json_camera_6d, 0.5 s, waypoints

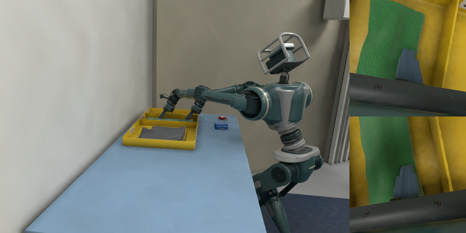R 86 14 1949, -61 75 25, 9 -25 96, 0. L -100 5 1966, -59 77 26, 10 -25 96, 0. Base. Camera 555, 2 -96 -26
{"right": {"position": [0.086, 0.014, 1.949], "rotation": [-0.787, -0.611, -0.082, 0.093, -0.250, 0.964], "gripper": 0.000}, "left": {"position": [-0.100, 0.005, 1.966], "rotation": [-0.804, -0.590, -0.075, 0.097, -0.255, 0.962], "gripper": 0.000}, "base": [0.000, 0.000, 0.000]}

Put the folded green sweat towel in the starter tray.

{"right": {"position": [0.085, 0.016, 1.956], "rotation": [-0.782, -0.618, -0.082, 0.093, -0.245, 0.965], "gripper": 0.000}, "left": {"position": [-0.099, 0.007, 1.973], "rotation": [-0.804, -0.590, -0.075, 0.097, -0.255, 0.962], "gripper": 0.000}, "base": [0.000, 0.000, 0.000]}
